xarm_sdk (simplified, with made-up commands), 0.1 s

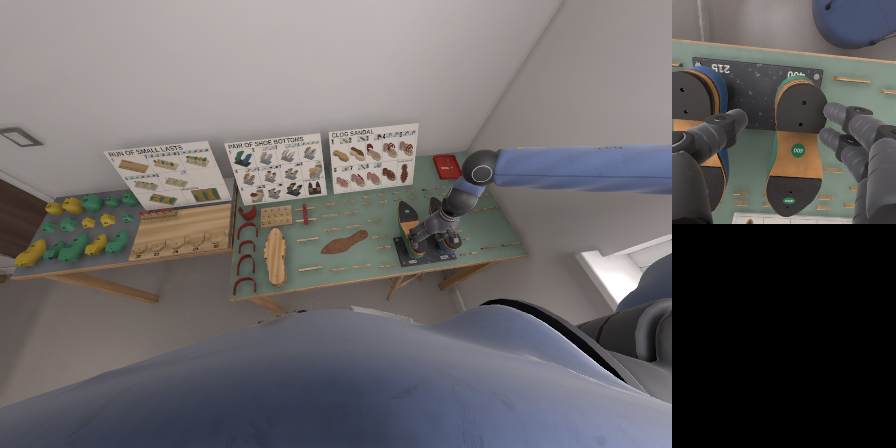R 485 -361 164, -1 1 -100, -16 99 1, 79, tips 0 -50 177, 15 52 179, -15 51 179. Base. Camera 121 -10 943, 49 0 -87, -1 -100 -1
arm.set_servo_cartesian([484.7, -360.5, 164.2, 179.3, -0.2, -170.6])
arm.set_gripper_position(440)
arm.move_thumb(0.0, -50.2, 176.6)
arm.move_index(15.2, 51.5, 179.4)
arm.move_middle(-15.2, 50.7, 179.0)
base.move(0.0, 0.0, 0.0)

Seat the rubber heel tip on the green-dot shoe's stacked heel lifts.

arm.set_servo_cartesian([482.6, -342.0, 154.7, 179.3, -0.2, -169.4])
arm.set_gripper_position(432)
arm.move_thumb(0.0, -51.2, 176.6)
arm.move_index(15.2, 49.2, 178.0)
arm.move_middle(-15.2, 49.9, 178.0)
base.move(-0.1, -0.1, 0.0)
